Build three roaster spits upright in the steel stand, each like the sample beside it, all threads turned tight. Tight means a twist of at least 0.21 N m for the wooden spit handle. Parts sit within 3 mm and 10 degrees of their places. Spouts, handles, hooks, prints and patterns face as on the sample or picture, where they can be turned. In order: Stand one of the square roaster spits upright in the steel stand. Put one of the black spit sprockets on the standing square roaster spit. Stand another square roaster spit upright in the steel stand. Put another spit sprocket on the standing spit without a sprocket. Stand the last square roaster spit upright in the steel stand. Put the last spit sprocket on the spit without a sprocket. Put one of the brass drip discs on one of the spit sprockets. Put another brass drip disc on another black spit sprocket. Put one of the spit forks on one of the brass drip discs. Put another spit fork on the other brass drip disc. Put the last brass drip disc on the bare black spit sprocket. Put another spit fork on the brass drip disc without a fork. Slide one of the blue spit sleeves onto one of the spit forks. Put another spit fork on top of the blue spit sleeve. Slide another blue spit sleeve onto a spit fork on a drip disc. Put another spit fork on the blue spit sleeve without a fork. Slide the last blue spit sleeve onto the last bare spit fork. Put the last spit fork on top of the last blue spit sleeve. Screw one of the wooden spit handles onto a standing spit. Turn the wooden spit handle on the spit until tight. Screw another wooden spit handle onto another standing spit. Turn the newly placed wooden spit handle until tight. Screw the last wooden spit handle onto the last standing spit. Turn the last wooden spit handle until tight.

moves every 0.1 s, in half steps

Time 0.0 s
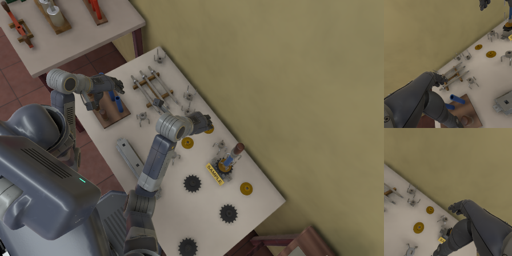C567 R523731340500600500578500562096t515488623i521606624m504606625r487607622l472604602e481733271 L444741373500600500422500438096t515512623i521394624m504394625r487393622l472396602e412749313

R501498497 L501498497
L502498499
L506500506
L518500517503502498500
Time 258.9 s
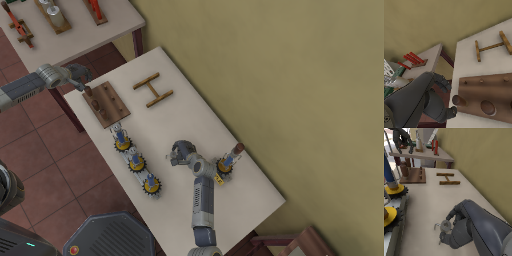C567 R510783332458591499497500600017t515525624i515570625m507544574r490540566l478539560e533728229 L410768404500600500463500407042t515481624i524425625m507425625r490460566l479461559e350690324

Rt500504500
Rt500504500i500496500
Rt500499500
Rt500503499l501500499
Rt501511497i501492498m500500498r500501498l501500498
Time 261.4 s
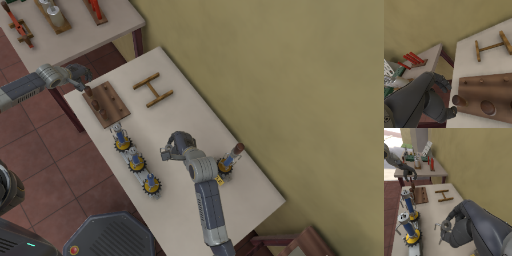C567 R503729321458591503508500600012t515529624i515566625m507545563r490543556l478541551e547713224 L410768404500600500463500407042t515481624i524425625m507425625r490460566l479461559e350690324

R469414447500508500500e520468496
R464430438500508500500e515474493
R461448435498506501500e512482490
R468470443499504503500e507492487
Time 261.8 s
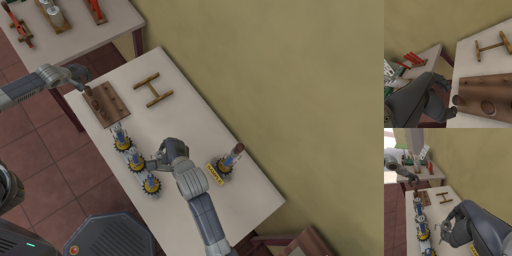C567 R495714308458591506514500599012t515529624i515566625m507545563r490543556l478541551e551707222 L410767404500600500463500407042t515481624i524425625m507425625r490460566l479461559e350690324

R476486457501504502500
R487496477500502500500
hold
hold
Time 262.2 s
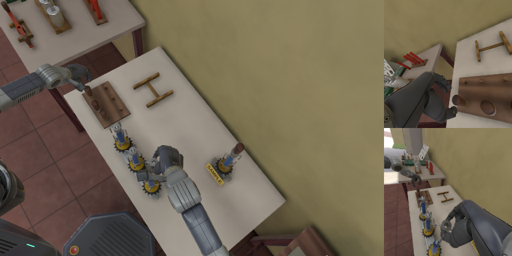C567 R492712303458591507516500599012t515529624i515566625m507545563r490543556l478541551e551707220 L410767404500600500463500407042t515481624i524425625m507425625r490460566l479461559e350690324

R501498497
R500498494
R490502482500498500500
R483508472500496500500
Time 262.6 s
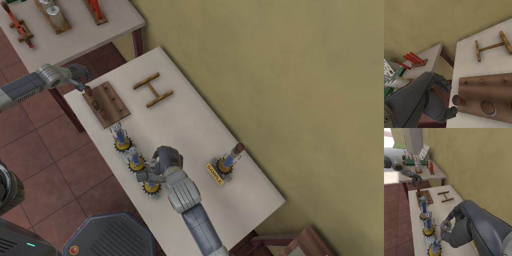C567 R491713302458591506515500599012t515529624i515566625m507545563r490543556l478541551e551708219 L410768404500600500463500407042t515481624i524425625m507425625r490460566l479461559e350690324

R483516474500496500500
R490524482501496502500
R495536489
R498548494
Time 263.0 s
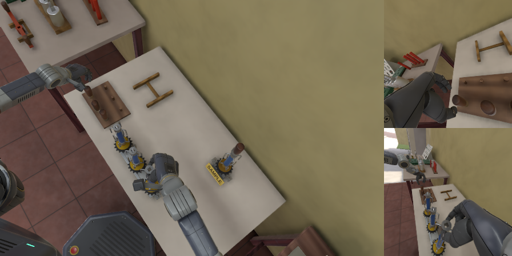C567 R488718298457590505512500599012t515529624i515566625m507545563r490543556l478541551e549713215 L410767404500600500463500407042t515481624i524425625m507425625r490460566l479461559e350690324

R501550497e483528474
R501544497e487522477
R499534498e488518483
R499526498
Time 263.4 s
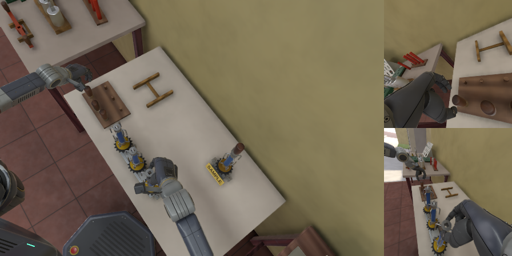C567 R488728298457590505512500599012t515529624i515566625m507545563r490543556l478541551e546719210 L410767404500600500463500407042t515481624i524425625m507425625r490460566l479461559e350690324

R501524496
R501522496
R501522497
R501522497
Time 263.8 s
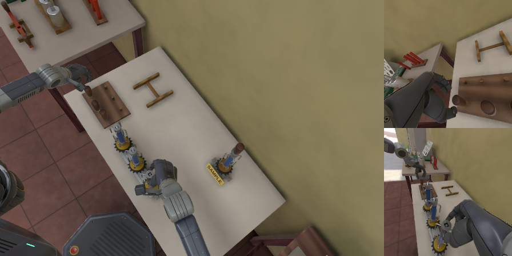C567 R488734298457590505512500599012t515529624i515566625m507545563r490543556l478541551e543722207 L410768404500600500463500407042t515481624i524425625m507425625r490460566l479461559e350690324

R501522497
R499520496
hold
hold
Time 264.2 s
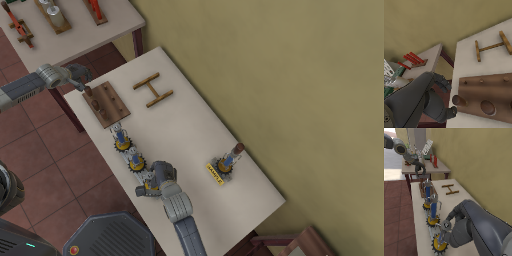C567 R488738298457590505512500599012t515529624i515566625m507545563r490543556l478541551e541724205 L410768404500600500463500407042t515481624i524425625m507425625r490460566l479461559e350690324

R501498497
hold
R501500497t501513497i502488497 L501500497
Rt500504499i501496499 L501514497
Rt500499500i500501500 L501528497500498500500
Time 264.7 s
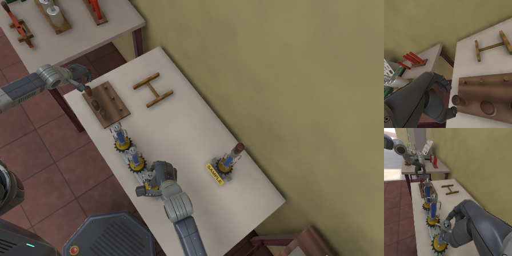C567 R488738298458590505512500599012t515528624i515566625m507545563r490543556l478541551e541724205 L410769404500600500463500407042t515481624i524425625m507425625r490460566l479461559e351691324

Rt500498500i500502500 L501536497
Rt500497500i500503500 L502538499
Rt500496500i500504500 L499532498e513514507
R501496497t500494500i500505500m500499505r500498504l500500503 L499522498
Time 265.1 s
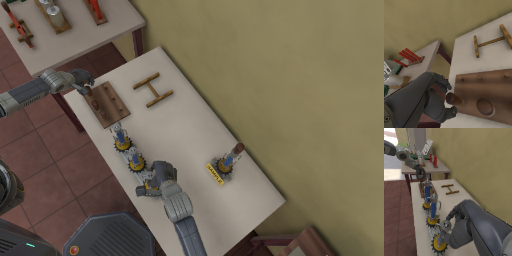C567 R489738298458590505512500599018t515525624i515570625m507545563r490543556l478541551e541724205 L411777404500600500464500407042t515481624i524425625m507425625r490460566l479461559e353696325

R511482496t500495500m500499506l500499503
R525468492m499500506r500498507l501498506 L501500497
R543452489m499500506r500500504
R557442488m500499505r500500504l500500503e531460490
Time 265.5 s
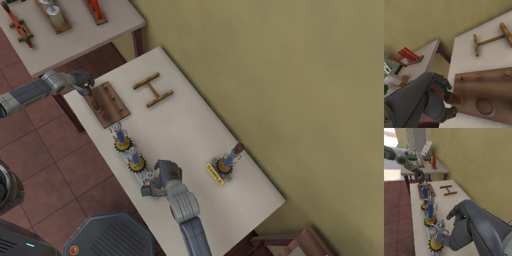C567 R494732297458590505512500599024t515520624i515574625m506544570r490541562l479539557e544721204 L411779404500600500464500407042t515481624i524425625m507425625r490460566l479461559e353696325

R565438486l500500502e530456489
R569436485r500500502e525460486
R571436484e521460485
R572438484r500499501l500500501
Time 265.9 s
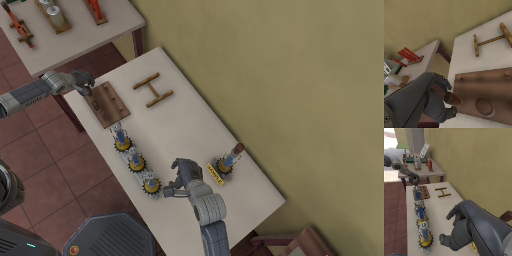C567 R509718294458590505512500599023t515520624i515574625m507543574r490541565l479539559e550711201 L411778404500600500464500407042t515481624i524425625m507425625r490460566l479461559e353696325

R574438483r500499501
R576436482
R578436482
R578436482
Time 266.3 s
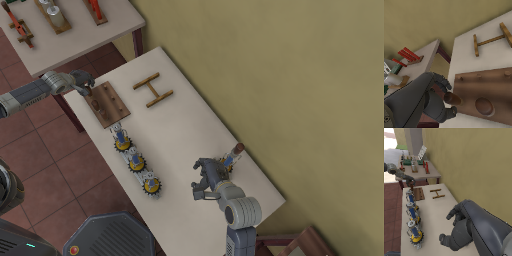C567 R526703291457590505512500599024t515520624i515574625m507543574r490540566l478539560e554703199 L411779404500600500464500407042t515481624i524425625m507425625r490460566l479461559e353696325

R574438483e518452497
R569442485
R555454487
R537470491
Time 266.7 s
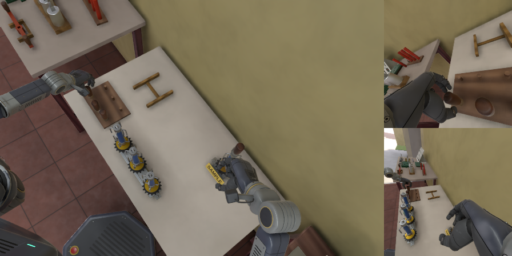C567 R541691288457590505512500599024t515520624i515574625m507543574r490540566l478539560e557694198 L411778404500600500464500407042t515481624i524425625m507425625r490460566l479461559e353696325

R517486495
hold
hold
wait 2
Lt500495500i500505500m500505500
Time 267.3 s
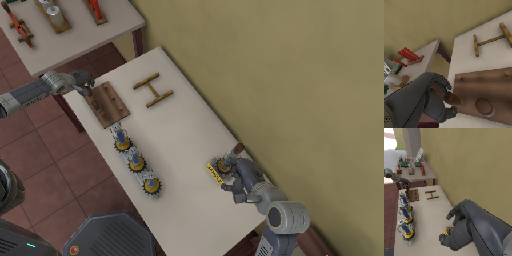C567 R543689288457590505512500599024t515520624i515574625m507543574r490540566l478539560e557693199 L411778404500600500464500407042t515481624i524425625m507425625r490460566l479461559e353696325

hold
Lt500495500i500505500m500505500
Lt500496500i500505500m500505500
Lt500496500i500505500m500505500
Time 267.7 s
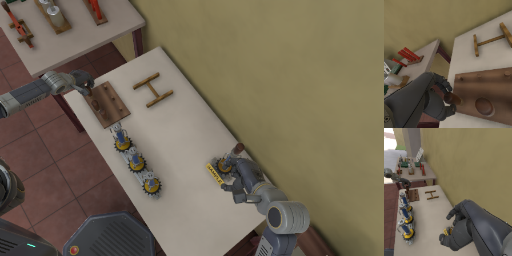C567 R543689288457590505512500599024t515520624i515574625m507543574r490540566l478539560e557693199 L411778404500600500464500407029t515476624i524431625m507431625r490460566l479461559e353696325

Lt500496500i500505500m500505500
Lt500495500i500505500m500501500
Lt500500499i500502500
Lt500493498i499502499m500504498r500500499
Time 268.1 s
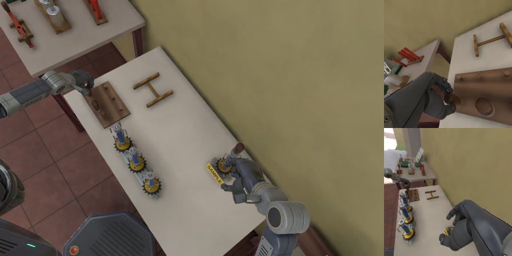C567 R543689288457590505512500599024t515520624i515574625m507543574r490540566l478539560e557693199 L411778404500600500464500407025t515474625i524435626m507433626r490460566l479461559e353696325

Lt501487496i499505498m499507497r500500497l501500498
hold
Lr500500497l501500497
Lr500500497
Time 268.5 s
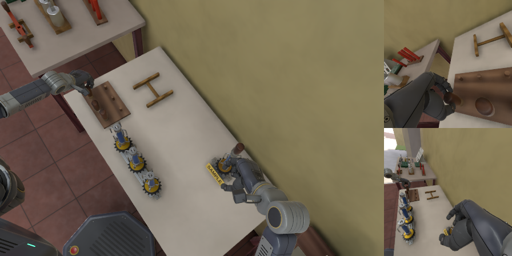C567 R543689288457590505512500599024t515520624i515574625m507543574r490540566l478539560e557693199 L411779404500600500464500407023t515473624i524435625m506434625r490460563l479461557e353696325

Lr500500497l501500497
Lt501489498r500500497
Lr500500497l500500498
L499488498
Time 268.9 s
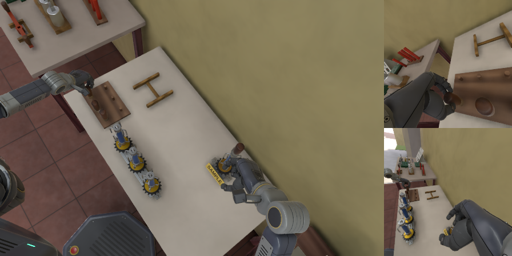C567 R543689288457590505512500599024t515520624i515574625m507543574r490540566l478539560e557693199 L411778404500600500464500407023t515473624i524435625m506434625r491460559l479461554e353696325

L499470498r500499498l500499498
L499450498
L499436496
L502428493t501487496i499506498m500507498r499499498l500499499e488458502
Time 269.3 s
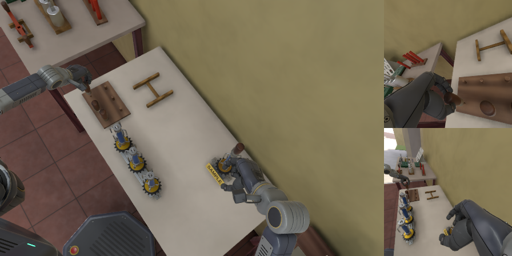C567 R543689288457590505512500599024t515520624i515574625m507543574r490540566l478539560e557693199 L411767404500600500464500407023t515473624i524435625m506434625r491459558l479460552e351692324

L505424490500502500500t501485496i499507498m500508498e488450502
L509430481500506500500t501483495i499508498m500509497r499499499
L515444466500508500500r500498499l500499499
L524460449500512500500
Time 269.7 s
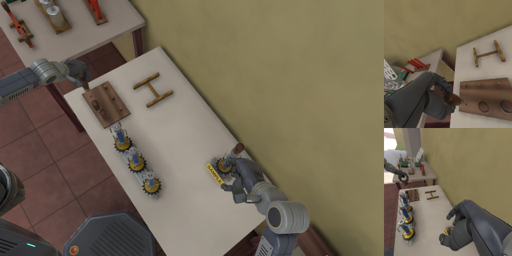C567 R543690288457590505512500599024t515520624i515574625m507543574r490540566l478539560e557693199 L413753398500600500460500408022t515472624i524436625m506435625r490458556l478458551e347683323

L534476429500516500500
L540488414500518500500e484490484
L545494408500520500500e488490487
L545498408499520498500e493500490
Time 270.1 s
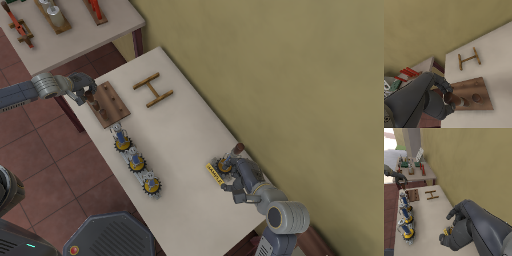C567 R543690287457590505512500599024t515520624i515574625m507543574r490540566l478539560e557693199 L423751380500600501447501415022t515472624i524436625m506435625r490457556l478458551e343680319

L541500412497518499500
L534500427498516501500
L525498446500512500500
L515498468500506500500
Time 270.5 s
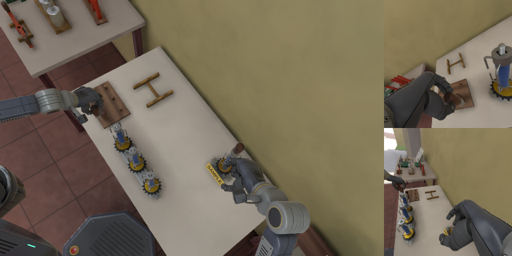C567 R543689288457590505512500599024t515520624i515574625m507543574r490540566l478539560e557693199 L429751366500600500438500421022t515472624i524436625m506435625r490457556l478458551e341682317

hold
L501500496499502498500
hold
L497498499500500500500
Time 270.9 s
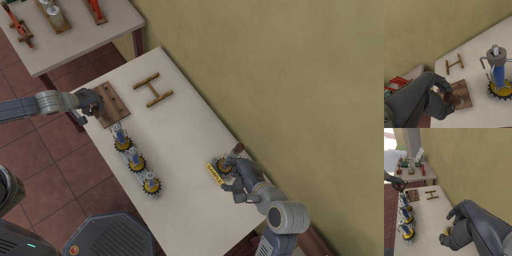C567 R543689288457590505512500599024t515520624i515574625m507543574r490540566l478539560e557693199 L430751365500600500438500422022t515472624i524436625m506435625r490457556l478458551e341683316

hold
R499498496
R499492498e500492500 L499492498e504490505
R499484498e500482500 L499482498e504480505
R499474498e500474500 L499474498e503472503
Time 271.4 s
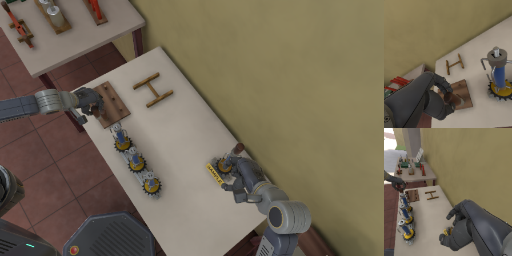C567 R543688288457590505512500599024t515520624i515574625m507543574r490540566l478539560e557691199 L430750365500600500438500422022t515472624i524436625m506435625r490457556l478458551e341680317

R499464496e500466500 L499464498e503466503
R499456496e501458502 L499454498e501460502
R499448498e501452504 L499448498e501454502
R499450498e501454504 L499450498e501452502
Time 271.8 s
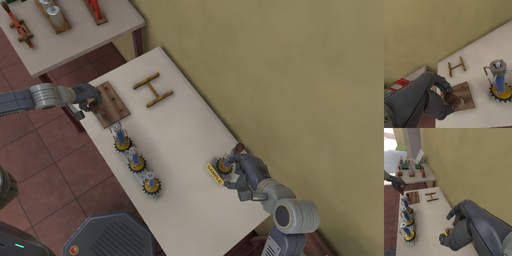C567 R544678287457590505512500599024t515520624i515574625m507543574r490540566l478539560e557682199 L430740365500600500438500422022t515472624i524436625m506435625r490457556l478458551e341671317

R497454499e501456502 L499452498e501454502
R497458497e501458502 L499456498e501458502
R499462496e501462502 L497460499e501462502
R499464498e501464502 L499464498e501466502
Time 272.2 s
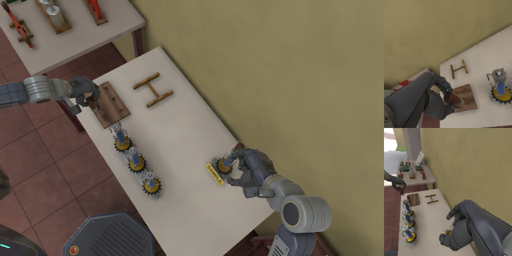C567 R543669287457590505512500599024t515520624i515574625m507543574r490540566l478539560e557672199 L430731365500600500438500422022t515472624i524436625m506435625r490457556l478458551e341661317

R499462498e501464502 L499464498e503466501
R499462498e501464502 L499462498e503464501
R499464496e500464500 L499462498e503464501
R497462497e501462502 L499460498e503462501
